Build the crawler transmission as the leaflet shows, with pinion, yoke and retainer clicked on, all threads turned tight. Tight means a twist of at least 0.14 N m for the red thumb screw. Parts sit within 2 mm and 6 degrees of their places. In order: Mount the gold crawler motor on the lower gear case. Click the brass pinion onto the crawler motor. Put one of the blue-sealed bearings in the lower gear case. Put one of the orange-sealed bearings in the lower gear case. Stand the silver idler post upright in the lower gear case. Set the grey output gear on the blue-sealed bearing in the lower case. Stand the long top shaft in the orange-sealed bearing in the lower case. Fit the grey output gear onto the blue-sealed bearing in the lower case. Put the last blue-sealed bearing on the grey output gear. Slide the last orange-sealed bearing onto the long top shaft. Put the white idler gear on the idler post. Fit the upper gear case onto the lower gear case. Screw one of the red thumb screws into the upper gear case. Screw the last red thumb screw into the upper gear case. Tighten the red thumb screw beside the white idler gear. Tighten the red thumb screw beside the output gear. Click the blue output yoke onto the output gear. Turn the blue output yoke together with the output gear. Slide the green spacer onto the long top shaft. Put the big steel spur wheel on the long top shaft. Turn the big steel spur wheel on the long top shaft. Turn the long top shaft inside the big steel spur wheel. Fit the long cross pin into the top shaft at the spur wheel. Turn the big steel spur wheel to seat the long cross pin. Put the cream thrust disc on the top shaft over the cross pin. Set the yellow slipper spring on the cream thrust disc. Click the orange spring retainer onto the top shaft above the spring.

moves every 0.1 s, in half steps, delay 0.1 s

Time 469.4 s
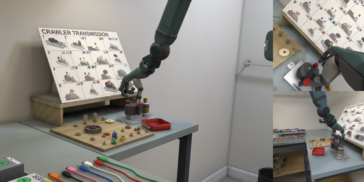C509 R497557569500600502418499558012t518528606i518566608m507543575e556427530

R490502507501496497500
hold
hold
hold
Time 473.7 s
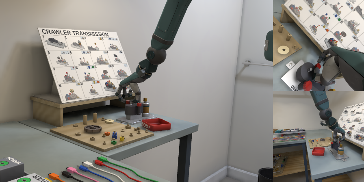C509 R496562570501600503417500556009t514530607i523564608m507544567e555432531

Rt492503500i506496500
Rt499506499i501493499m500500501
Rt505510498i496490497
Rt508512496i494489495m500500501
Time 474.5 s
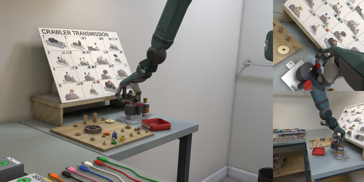C509 R496562570501600503417500556001t509534607i527556608m507544569e555432531

Rt510509495
Ri494493495
Rt510510494
hold
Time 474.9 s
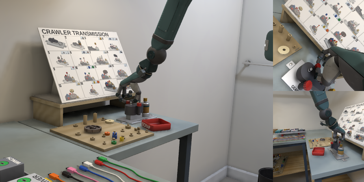C509 R496562570501600503417500556004t513533607i521560609m507544570e555432530

hold
Rt505499499i498501499
Rt505497499i497504499
Ri498505499
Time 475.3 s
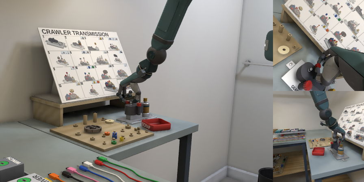C509 R496562570501600503417500556006t518531607i519561608m507544570e555432530

Rt498498499i502503500
Rt493500500i508500500
Rt489502500i511497500
Rt489503500i509496500
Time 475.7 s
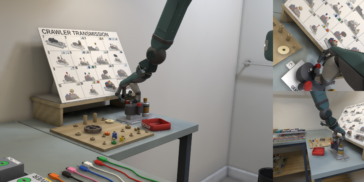C509 R496562570501600503417500556009t513530606i525564608m507544570e555432531

Rt495505500i503494500
Rt502508499i497491498
Rt507511497i494489496
Rt509509497i495491496
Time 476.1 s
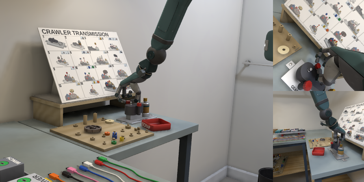C509 R496562570501600503417500556000t508535607i528556608m507544570e555432531

hold
Ri494493495
Rt509508496
Rt510508495
Ri496492495
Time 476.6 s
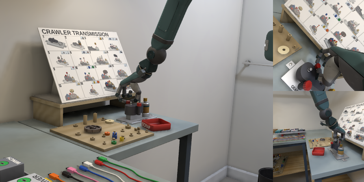C509 R496562570501600503417500556002t509534607i525558609m507544570e555432530

Rt511509494
Rt511510494i496491494
Rt511510494
Rt508509495i498491495
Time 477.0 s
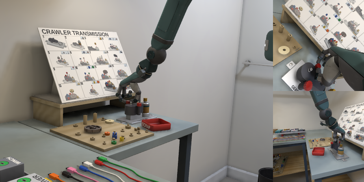C509 R496562570501600503417500556004t512533607i520560609m507544570e555432530

Rt507505497i500495497
Rt507499499i500502499
Rt507497499i499505499
Rt506497499i500505500
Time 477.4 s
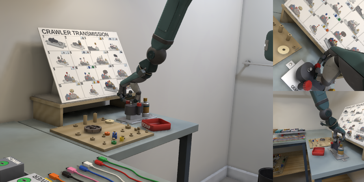C509 R496562570501600503417500556006t516532607i518561608m507544570e555432530

hold
Rt500499500i501501500
Rt499500500
Rt499500500i499500500
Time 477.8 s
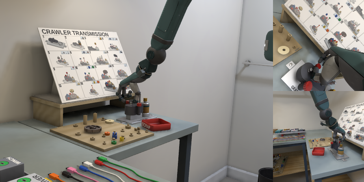C509 R495562570501600503417500556010t519529606i518565608m507544570e555432531

Rt498499500i499501500m500500503
Rm500499504
hold
hold
